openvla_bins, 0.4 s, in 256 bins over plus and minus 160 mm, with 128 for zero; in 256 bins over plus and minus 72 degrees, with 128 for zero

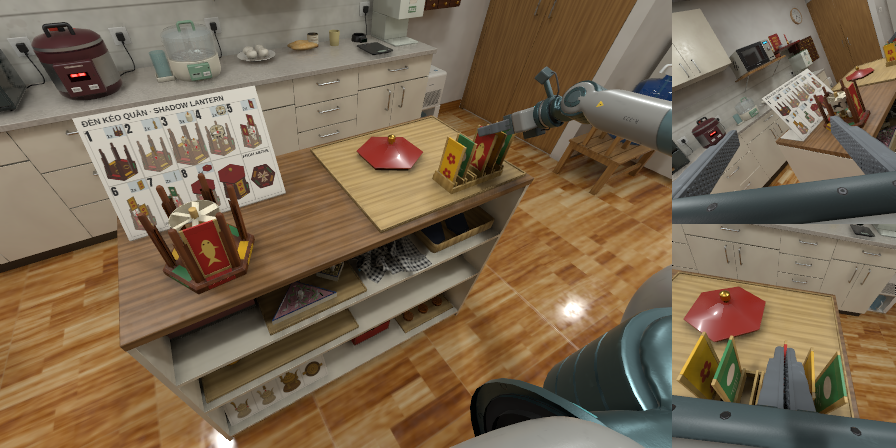R 422 -264 874, -36 -6 93, 89 -33 33, 3. L -611 161 249, 24 -63 74, 92 40 5, 128. Base. Head -28 45. Camera 582, 0 -71 -70

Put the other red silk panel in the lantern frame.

128 84 84 128 128 128 0 128 128 128 128 128 128 255 128 128 128 128 128
